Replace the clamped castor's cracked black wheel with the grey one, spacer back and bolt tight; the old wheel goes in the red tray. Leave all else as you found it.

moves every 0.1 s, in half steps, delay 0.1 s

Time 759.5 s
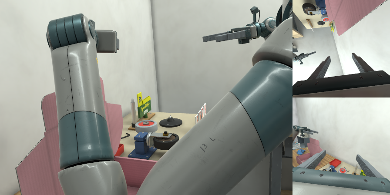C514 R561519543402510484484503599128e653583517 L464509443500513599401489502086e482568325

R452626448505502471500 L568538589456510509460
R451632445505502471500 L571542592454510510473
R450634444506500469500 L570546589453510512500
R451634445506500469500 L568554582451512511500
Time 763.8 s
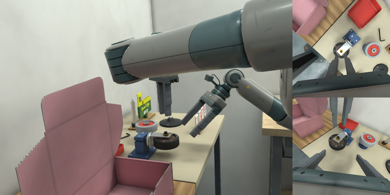C514 R529601509427568491488500599128e644601487 L508582500500600500451500587024e485519419

L496546495500542500500
L496550495500546500500
L496552495501546498500
L498552496501544498500
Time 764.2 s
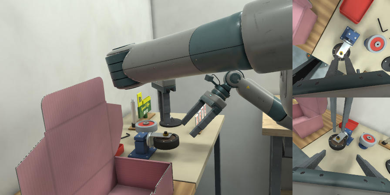C514 R529601509427568491488500599128e644601487 L508590500500600500472500596024e485522418

L498546496500534500500
L500540497500522500500
L500530497
L500520497
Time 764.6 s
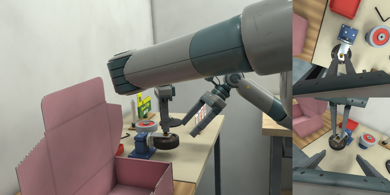C514 R529601509427568491488500599128e644601487 L507598500500600500490500600024e485525418

L500510497502502501500
hold
hold
hold
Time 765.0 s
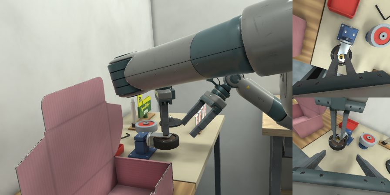C514 R529601509427568491488500599128e644601487 L507600500500600500492500600024e486527418

L502498497500454500476
L502498497500410500500
L502498497500374500500e508526499
L502498497500360500500
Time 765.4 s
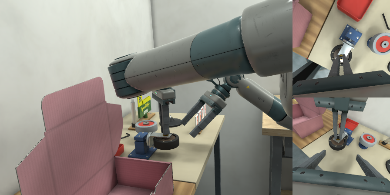C514 R529601509427568491488500599128e644601487 L507600500500600500464500593012e486528417

L501498498500356500500
L501498498500356500500
L501498498500356500500
L501498498502356501500
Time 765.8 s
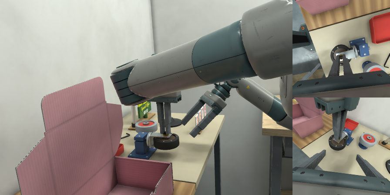C514 R529601509427568491488500599128e644601487 L507600500500600499408500540012e487532417

L501498498502354501500
L501498498502354501500e514534498
L500498500502354501500
L498498499502356501500
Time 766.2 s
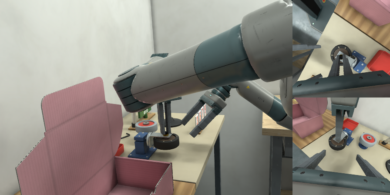C514 R529601509427568491488500599128e644601487 L507600500500600500408500460012e488536417

L498498499502356501500
L498498499502356501500
L498498499500354500500e523538503
L498498499500354500500
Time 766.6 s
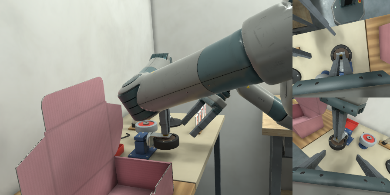C514 R529601509427568491488500599128e644601487 L508600500500600500465500406012e491541417

L498498499500354500500
L498498496500356500500
L498498496499356502500
L498498496499364502500e534538506
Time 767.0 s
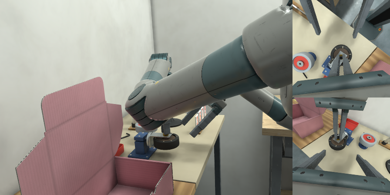C514 R529601509427568491488500599128e643601487 L508600500501600500544500410012e495548417

L498498496499400502500
hold
hold
hold
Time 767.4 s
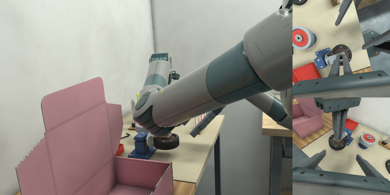C514 R529601509427568491488500599128e643601487 L507600500500600500583500445012e499553418

L498498496500498500500
hold
hold
L500498497502546501510e464454498
L500498497502590501507e438414495
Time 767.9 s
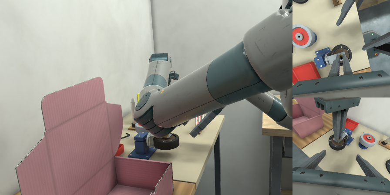C514 R529601509427568491488500599128e643601487 L507600500501600500584500447012e499553418

L499498494500626500500
L502498494500638500500
L502498494498642499500
L502496497500644500500
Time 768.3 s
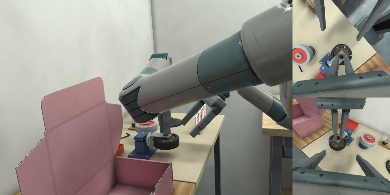C514 R528601509427568491488500599128e643601487 L507600500500600500543500409019e491542417

L502496497500644500500
L502498497501642498500
L500498497501642498500
L501498498501642498500
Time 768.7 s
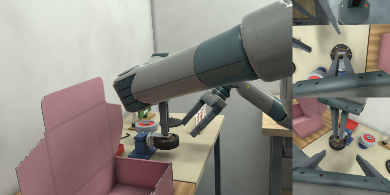C514 R529601509427568491488500599128e644601487 L507600500499600500464500407019e488535417

L500496497500642500500
L502498497500642500500
L502496497500644500500
L502498497500644500500
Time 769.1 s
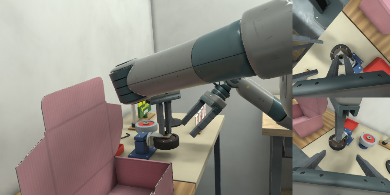C514 R529601509427568491488500599128e644601487 L507600500500600500413500451019e487530417

L500496497500644500500
L500498497500642500500
L502498497500642500500e502498501
L502498497500642500500
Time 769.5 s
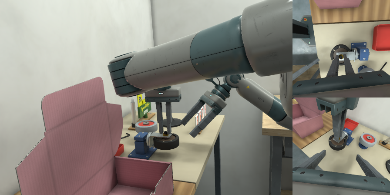C514 R529601509427568491488500599128e644601487 L507600500500600500408500539019e486526418

L502498497501642498500
L500498497500644500500
L500498497500644500500
L500498497500644500500
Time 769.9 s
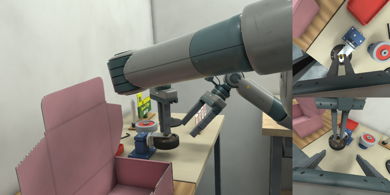C514 R529601509427568491488500599128e644601487 L507600500500600500463500593019e485525418

L502498497500642500500
L502496497500642500500
L502496497500642500500e502494504
L501498496500642500500
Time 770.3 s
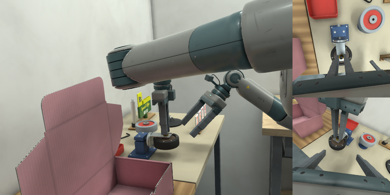C514 R529601509427568491488500599128e644601487 L507600500500600500542500591019e485522418

L502498497500642500500
L500498497500636500500
L501498498500598500500
L501498498500556500500
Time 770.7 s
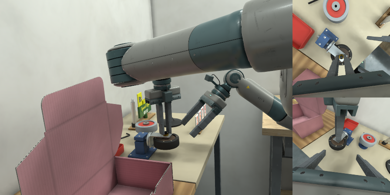C514 R529601509427568491488500599128e644601487 L507600500500600500594500534019e485521418

hold
hold
hold
hold
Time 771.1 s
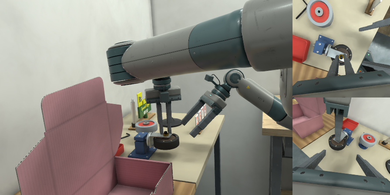C514 R529601509427568491488500599128e644601487 L507600500500600500599500511019e485520419

L501498496500456500481
L501496496500410500500
L500496497500374500500
L500496497500362500500
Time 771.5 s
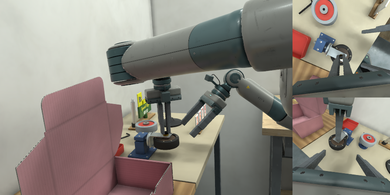C514 R529601509427568491488500599128e644601487 L507600500500600500596500529012e485520418

L500498497500360500500
L500498497500358500500
L500498497500358500500e504520501
L500498497500356500500
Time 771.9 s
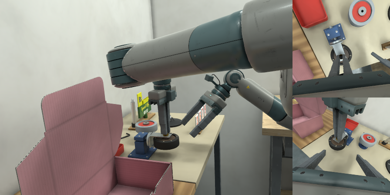C514 R529601509427568491488500599128e644601487 L507600500500600500548500588012e485522418

L500498497500356500500
L500496497500356500500
L500496497500358500500
L500496497500358500500
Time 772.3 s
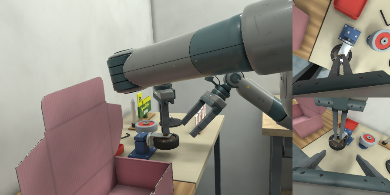C514 R529601509427568491488500599128e643601487 L507600500500600500470500595012e485525418

L500498497500358500500e509526502
L500498497500356500500
L500498497500356500500
L500498497500356500500
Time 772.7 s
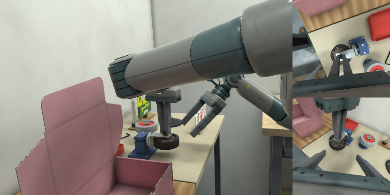C514 R529601509427568491488500599128e644601487 L507600500500600500411500545012e486528417

L500498497500358500500
L500498497500358500500
L500498497500358500500
L500498497500358500500
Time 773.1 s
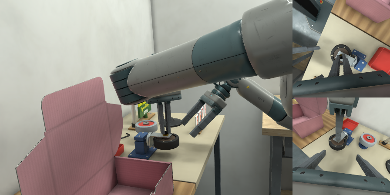C514 R529601509427568491488500599128e644601487 L507599500500600500405500467012e487532417

L500496497499356502500e516532502
L500496497499356502500
L500498497499356502500
L500498497500358500500
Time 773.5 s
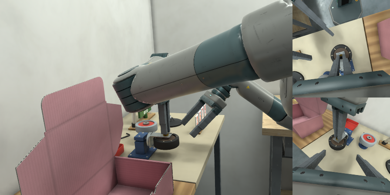C514 R529601509427568491488500599128e643601487 L507599500500600500458500409012e489537417

L500498497500358500500
L500498497500358500500
L500498497500358500500
L500498497499364502500
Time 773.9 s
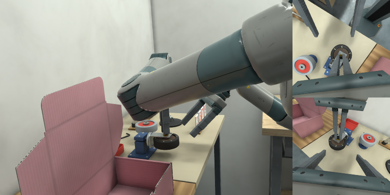C514 R529601509427568491488500599128e643601487 L507599500500600500536500407012e491542417

L500498497499402502500
L500498497499444502500
hold
hold
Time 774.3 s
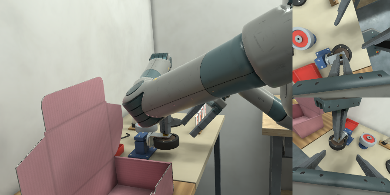C514 R529601509427568491488500599128e643601487 L507599500500600500583500444012e494546417

hold
hold
L500498497500548500510
L500498497500594500508e478460499
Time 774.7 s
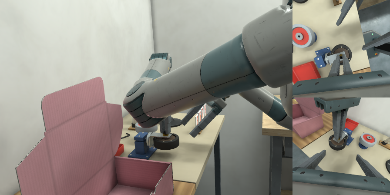C514 R529601509427568491488500599128e643601487 L507599500500600500585500447012e494546417

L501498496500630500500
L502496497500644500500
L502496497501648498500
L502496497501648498500
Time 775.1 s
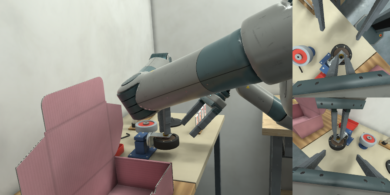C514 R528601509427568491488500599128e644601487 L507599500500600500540500408022e490540417

L502498497501648498500
L501498498501648498500
L502498497500648500500
L500498497500648500500
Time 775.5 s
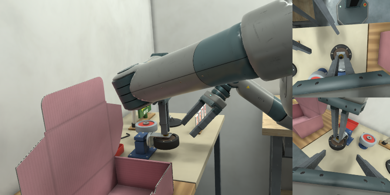C514 R529601509427568491488500599128e644601487 L507599500500600500469500405020e488534417

L502498497500648500500
L501496498501648498500
L502496497501648498500
L500496497501648498500
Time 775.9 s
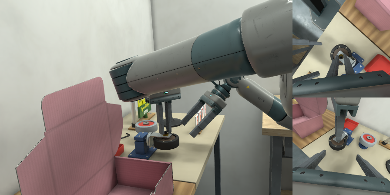C514 R529601509427568491488500599128e644601487 L507599500500600499405500468020e486529418

L501498496500646500500
L500498497500644500500e500496500
L502498497500644500500
L502498497501646498500
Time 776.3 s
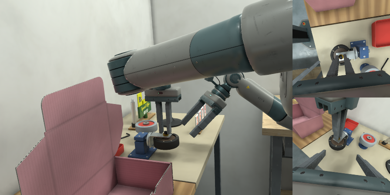C514 R529601509427568491488500599128e644601487 L507599500500600500412500548020e486526418

L502498497500648500500
L500498497500648500500
L501498498500648500500e502490504
L501498498500648500500
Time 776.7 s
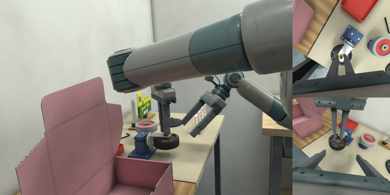C514 R529601509427568491488500599128e644601487 L507599500500600500476500597020e485524418

L501496498500650500500
L500496497500650500500
L501496496500648500500
L501498496500648500500
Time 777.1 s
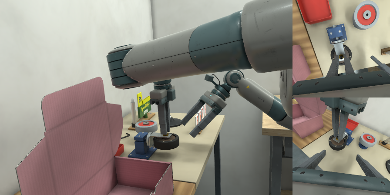C514 R529601509427568491488500599128e644601487 L507599500500600500556500583020e485522418

L502498497500648500500
L501498498500644500500
L502498497500606500500
L502498497500562500500
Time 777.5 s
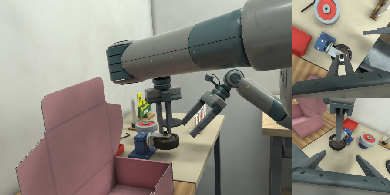C514 R529601509427568491488500599128e644601487 L507599500500600500599500516020e485519419

hold
hold
hold
hold
